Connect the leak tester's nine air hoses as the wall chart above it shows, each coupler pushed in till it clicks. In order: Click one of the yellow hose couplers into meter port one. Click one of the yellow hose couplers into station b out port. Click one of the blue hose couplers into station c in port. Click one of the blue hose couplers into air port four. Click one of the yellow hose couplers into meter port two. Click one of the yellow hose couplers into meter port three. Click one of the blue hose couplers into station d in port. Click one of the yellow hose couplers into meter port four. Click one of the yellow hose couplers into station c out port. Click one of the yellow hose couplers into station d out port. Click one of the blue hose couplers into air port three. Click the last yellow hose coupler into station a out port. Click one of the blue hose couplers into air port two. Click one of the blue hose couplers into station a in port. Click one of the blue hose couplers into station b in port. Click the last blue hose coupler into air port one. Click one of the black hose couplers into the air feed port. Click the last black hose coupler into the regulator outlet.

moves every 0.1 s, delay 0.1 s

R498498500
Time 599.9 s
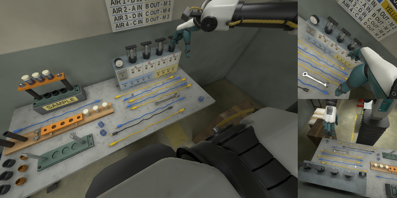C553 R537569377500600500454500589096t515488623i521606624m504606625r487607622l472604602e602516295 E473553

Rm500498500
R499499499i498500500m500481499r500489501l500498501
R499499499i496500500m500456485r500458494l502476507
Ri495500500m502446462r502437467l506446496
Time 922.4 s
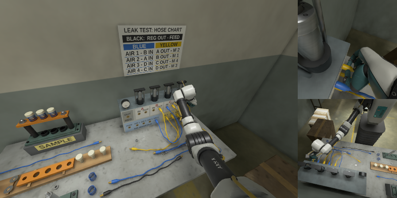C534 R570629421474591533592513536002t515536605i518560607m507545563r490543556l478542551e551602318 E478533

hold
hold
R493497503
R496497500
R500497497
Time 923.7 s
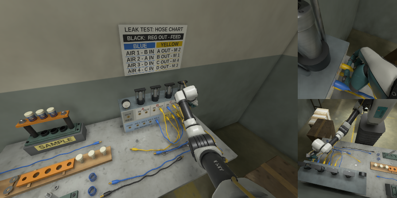C534 R572629419474590533592513537002t518536605i518560607m507545563r490543556l478542551e555604314 E478533

Rt500498500i500502500
Rt500496500i500504500
Rt500494500i500506499m500499503r500499502l500499501
Rt499493501i499505500m500499506r500499504l500500503
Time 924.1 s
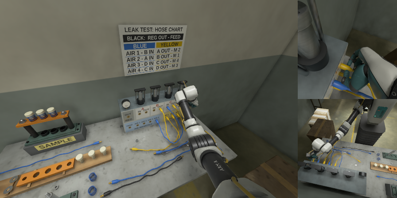C534 R572628419474591534592513537007t518532605i518563608m507545563r490543556l478542551e555604315 E478533

Rt499495501i499502500m500500506l500499503
Rm500500506r500499506l501498506
Rt499497501m500500505r500499505
Rm500500504r500499505l500500503
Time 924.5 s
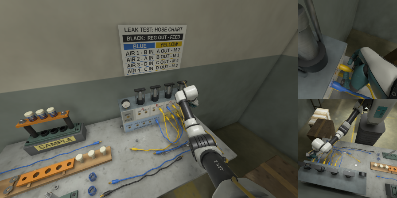C534 R572628419474590534592513537012t517528606i517566608m507544571r490541562l478540556e555604315 E478533

Rr500500502l500500502
Rr500500501
Rm500500501
R498499498
R498496497l501500500
R499492495t500498501
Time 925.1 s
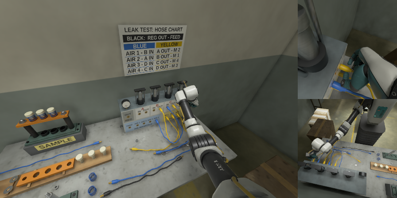C534 R572628419474590534592513537013t517527606i517566608m507544574r490540566l478539559e555604315 E478533

R502484491
R505476487t500497500i500504500
R508467481
R508464477
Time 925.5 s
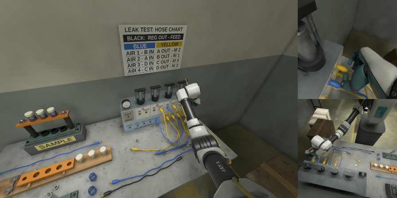C534 R573622415474590534592513537017t517524607i517568608m507544574r490540566l479539559e558604313 E478533

R507469479
R504479486
R502488493
R500494497
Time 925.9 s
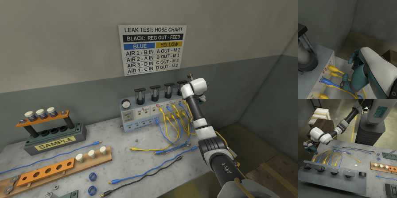C534 R576611409474590534592513537019t517523607i517570608m507544574r490540566l479539559e565604312 E478533

hold
hold
B500503499
B499512497
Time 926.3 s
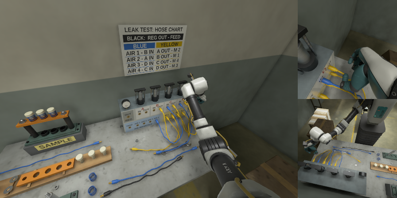C534 R576611408474590534592513537019t517523607i517570608m507544574r490540566l479539559e565604311 E478533

B497526493
B496539489
B495549487
B494555485
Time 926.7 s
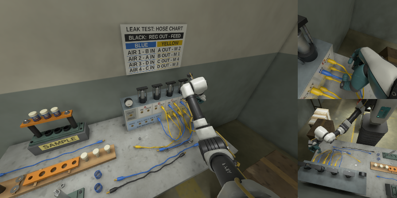C534 R574611407474590534592513537019t517523607i517570608m507544574r490540566l479539559e565604312 E478533

B494559484
B495558484
B495555485
B495548487
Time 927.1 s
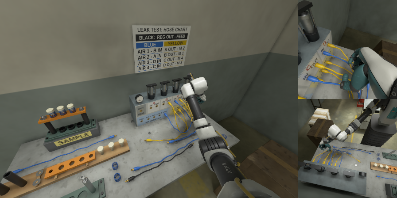C534 R576611409474590534592513537019t517523607i517570608m507544574r490540566l479539559e568604314 E478533

B496537490
B498526493
B499512496
hold
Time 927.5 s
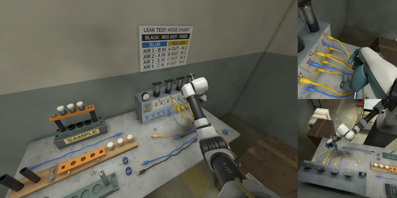C534 R577610409474590534592513537019t517523607i517570608m507544574r490540566l479539559e568604313 E478533

hold
hold
hold
hold
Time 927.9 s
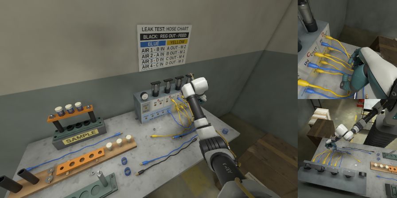C534 R576611408474590533592513537019t517523607i517570608m507544574r490540566l479539559e565604311 E478533

hold
hold
hold
hold
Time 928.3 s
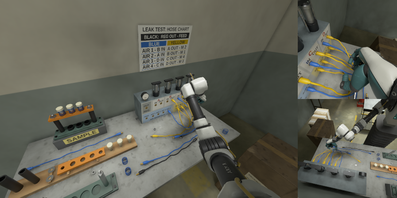C534 R576611408474590534592513537019t517523607i517570608m507544574r490540566l479539559e565604312 E478533

hold
R498499496500496500500
R496502493499492500500
R495506488498485500500
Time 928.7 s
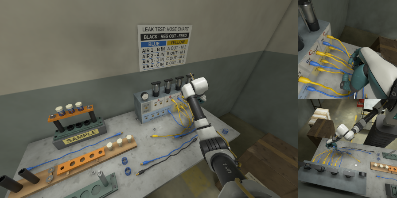C534 R576611408473591533591513540019t517523607i517570608m507544574r490540566l479539559e566604311 E478533

R493509485497479500500
R492511482496475500500
R490511481496473501500
R489511480497472501500
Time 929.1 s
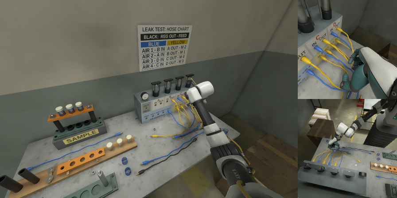C534 R573616402465592519575515564019t517523607i517570608m507544574r490540566l479539559e575605305 E478533

R488511478497472502500
R488512477497472502500
R488512477498472503500
R487513476499472504500
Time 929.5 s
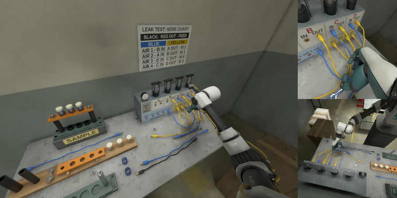C534 R568622393460592501546520587019t517523607i517570608m507544574r490540566l479539559e590602297 E478533

R487514476500473505500
R487517477501473506500
R488520478503473506500
R490527482506473508500
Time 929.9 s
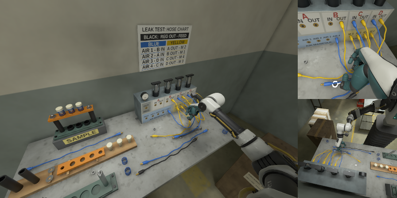C534 R563628383457589485509521597019t517523607i517570608m507544574r490540566l479539559e601594289 E478533

R492533485509475510500
R494536488510480510500
R494536490511484509500
R495529492509489507500
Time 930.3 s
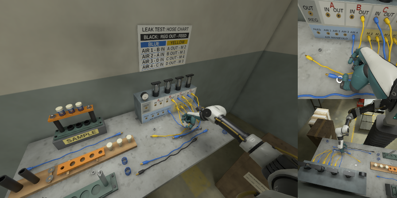C534 R560642377452585480475509596019t517523607i517570608m507544574r490540566l479539559e605592284 E478533

R496520494506494504500
R498510496503497502500
hold
hold
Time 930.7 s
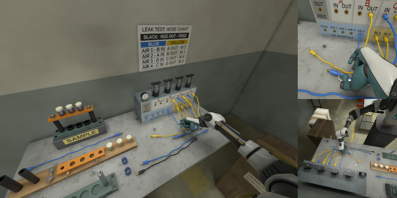C534 R558650375449584482466500594019t517523607i517570608m507544574r490540566l479539559e603597283 E478533

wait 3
R498498500
hold
hold
R499499499
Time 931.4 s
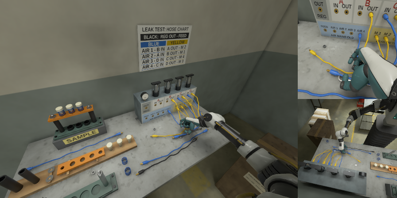C534 R558650375449584482467500594019t517523607i517570608m507544574r490540566l479539559e603597283 E478533

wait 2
R495502497500501499500t500503499i500497499
R491507495501501498500t501512496i502489496m500500498r500500498l500500499
R485513493501502497500t500504499i500496499m499500500r500499500l500499500
R482517491501503496500t501512496i501490496m500500498r500500498l500500499
